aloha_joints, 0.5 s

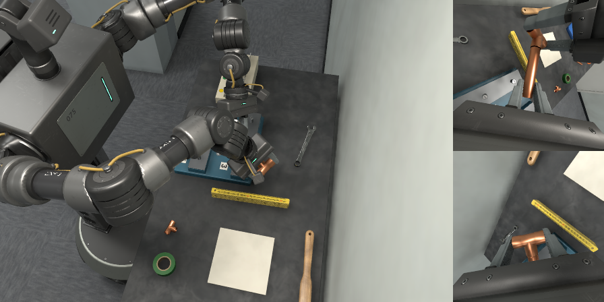R joints 113 2 -106 83 -59 5 28, 616 52 162, 36 28 -89, -46 -78 -43, 58. L joints 112 43 -104 122 -43 2 -30, 518 113 165, 28 -58 -76, -46 -78 43, 21. Torso joints 668. Base. Camera 746 -449 1083, -23 48 -85, 93 38 -4
[1.946, 0.748, -1.820, 2.122, -0.754, 0.033, -0.525, 0.19, 1.977, 0.031, -1.847, 1.451, -1.021, 0.090, 0.497, 0.53, 0.668, 0.000, 0.000, 0.000]

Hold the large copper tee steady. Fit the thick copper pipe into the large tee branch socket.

[1.943, 0.735, -1.817, 2.102, -0.754, 0.039, -0.529, 0.00, 1.977, 0.032, -1.847, 1.451, -1.021, 0.090, 0.497, 0.43, 0.668, 0.000, 0.000, 0.000]
